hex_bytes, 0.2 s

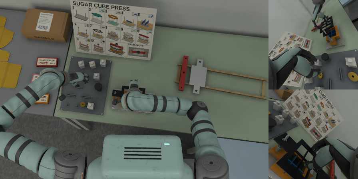R -6 1116 337, 1 100 0, 13 0 99, 39, tips 12 12 105, 17 63 105, 3 63 105. L -253 1091 367, 0 100 0, -84 0 -54, 24, tips 13 -21 104, 19 -58 105, 5 -57 105. Base. Camera 1234, 0 96 29, 100 0 0

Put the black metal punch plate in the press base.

80180780580C7FC80EB3E800800800800800800800800800800800800800800800B2C800800800800800800800800800800800800
